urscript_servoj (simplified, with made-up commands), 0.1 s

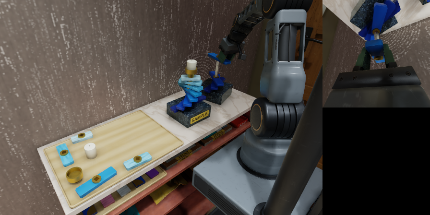R joints 41 17 99 15 43 -35, 467 -314 232, 39 -10 -92, 27 96 1, 35. Torso joints 451. Base. Camera -124 563 581, 66 -53 -53, -63 -78 -1
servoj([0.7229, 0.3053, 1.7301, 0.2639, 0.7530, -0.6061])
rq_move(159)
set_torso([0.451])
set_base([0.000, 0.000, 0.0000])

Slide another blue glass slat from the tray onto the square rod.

servoj([0.7234, 0.3165, 1.7472, 0.2741, 0.7240, -0.6192])
rq_move(252)
set_base([0.000, 0.000, -0.0003])
